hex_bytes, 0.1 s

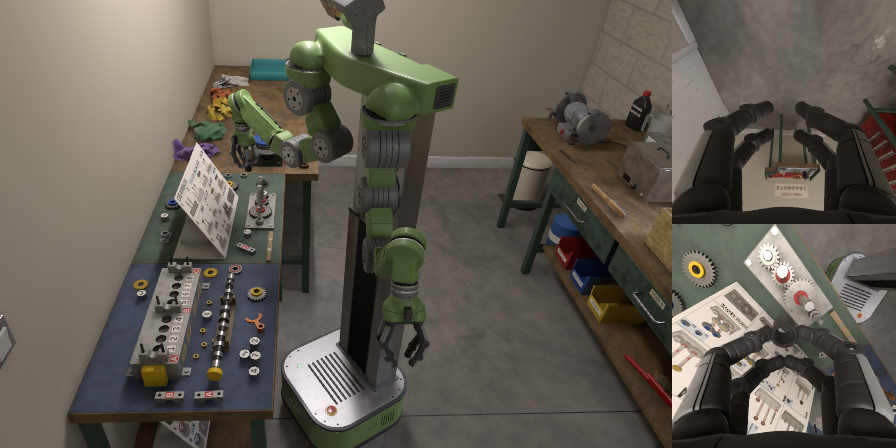R -310 973 1729, -1 100 -1, 80 0 -61, 24, tips 18 -19 147, 18 20 146, -18 6 142, -18 -6 142. L 189 900 751, 3 93 -37, 100 0 8, 23, tips 19 19 147, 18 -20 146, -18 -20 147, -18 20 147. Base. Camera 2023, 3 58 81, 100 -5 0

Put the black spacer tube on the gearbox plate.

8CF8308378058186E4EDD800800800800800800800800800800800800800800800800800800D19800800800800800800800800800800800800800800800
